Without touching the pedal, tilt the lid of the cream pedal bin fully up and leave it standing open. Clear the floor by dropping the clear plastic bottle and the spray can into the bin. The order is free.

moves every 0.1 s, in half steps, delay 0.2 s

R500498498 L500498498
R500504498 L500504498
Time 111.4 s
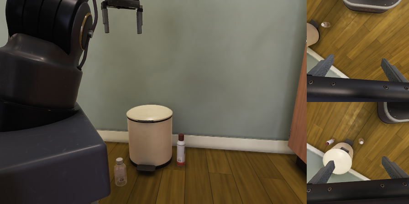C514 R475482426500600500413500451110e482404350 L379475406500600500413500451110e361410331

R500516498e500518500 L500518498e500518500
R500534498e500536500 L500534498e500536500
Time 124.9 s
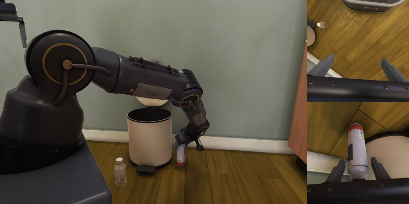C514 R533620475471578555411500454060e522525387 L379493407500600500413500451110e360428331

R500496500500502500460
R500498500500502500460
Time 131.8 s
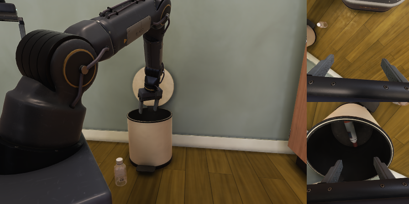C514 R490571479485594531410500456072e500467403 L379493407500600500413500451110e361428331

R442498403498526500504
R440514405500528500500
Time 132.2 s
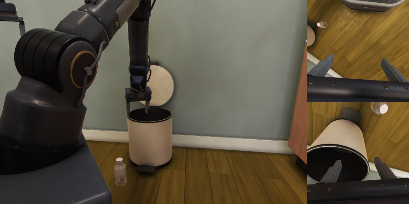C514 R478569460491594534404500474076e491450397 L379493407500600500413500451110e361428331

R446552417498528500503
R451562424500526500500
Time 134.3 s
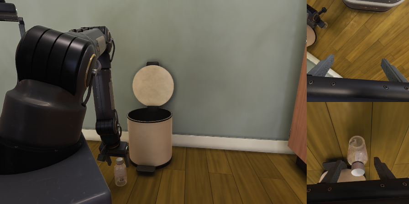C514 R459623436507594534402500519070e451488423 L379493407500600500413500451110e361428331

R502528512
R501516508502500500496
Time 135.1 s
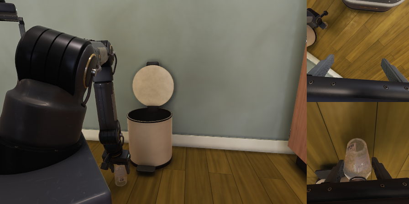C514 R460632440507594534402500519060e452499425 L379493407500600500413500451110e361428331

hold
R500498500500500500497
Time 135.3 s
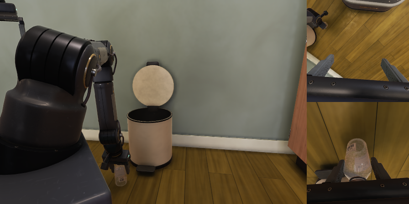C514 R460632440507594534402500519057e452499425 L379493407500600500413500451110e361428331

hold
R500498500500500500497
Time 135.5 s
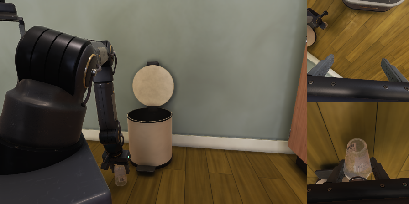C514 R460632440506594533402500519054e452499425 L379493407500600500413500451110e361428331

hold
R500496500502500500497
R500484500
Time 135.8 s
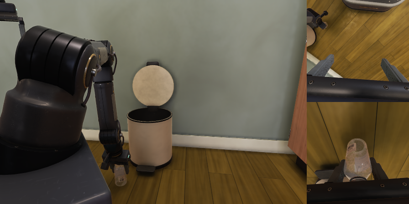C514 R460632440506594533402500519054e452499425 L379493407500600500413500451110e361428331

R500470500500500500500
R500454500500500500497
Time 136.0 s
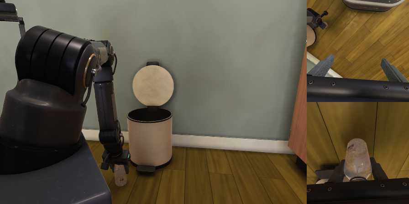C514 R460632439507594534402500519053e452499425 L379493407500600500413500451110e361428331

R500442498
R500438500
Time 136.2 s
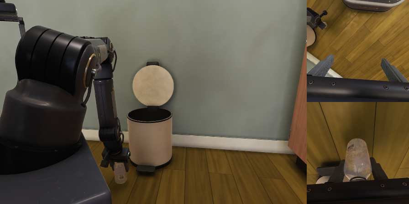C514 R460629440506594534402500519053e452497424 L379493407500600500413500451110e361428331

R502446500
R500460500
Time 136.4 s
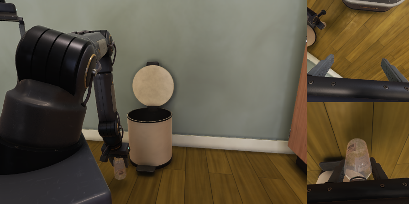C514 R460622439506594534402500519053e452491424 L379493407500600500413500451110e361428331

R500472500
R500486500
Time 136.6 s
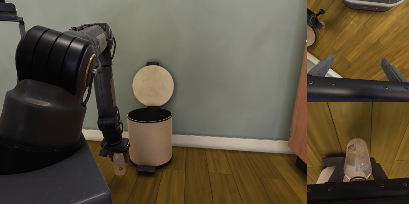C514 R460616439506594534402500519053e452483422 L379493407500600500413500451110e361428331

hold
hold
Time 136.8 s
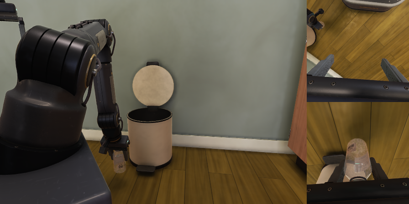C514 R460615439506594534402500519053e452482422 L379493407500600500413500451110e361428331

hold
R500484498
R500466500
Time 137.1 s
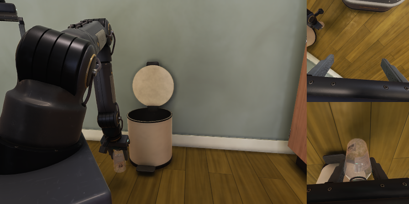C514 R460615440506594534402500519053e452482422 L379493407500600500413500451110e361428331

R502442502498500500500
R503422506
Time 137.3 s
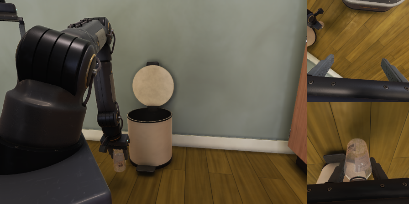C514 R460613439506594534402500519053e452481422 L379493407500600500413500451110e361428331

R505404509496502501500
R508394515496502501500
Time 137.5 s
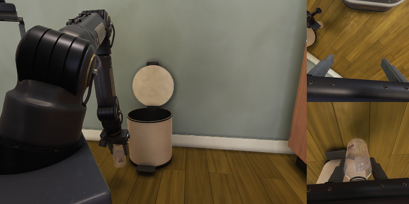C514 R460606440506594533402500519053e453475420 L379493407500600500413500451110e361428331

R511388523496502501500
R514390530496502501500
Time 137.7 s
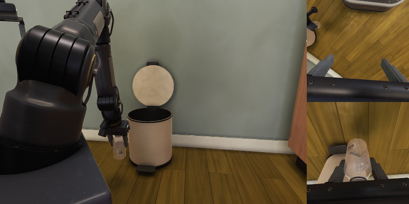C514 R461596441506595532402500519053e453466416 L379493407500600500413500451110e361428331

R519394538496502501500
R525398545496502501500
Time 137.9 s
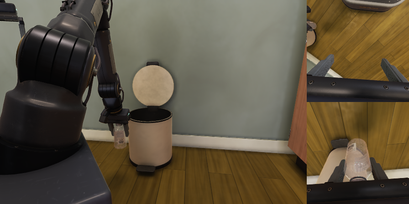C514 R462585443506595530402500520053e454455410 L379493407500600500413500451110e361428331

R530406554494502501500
R534416566494502501500
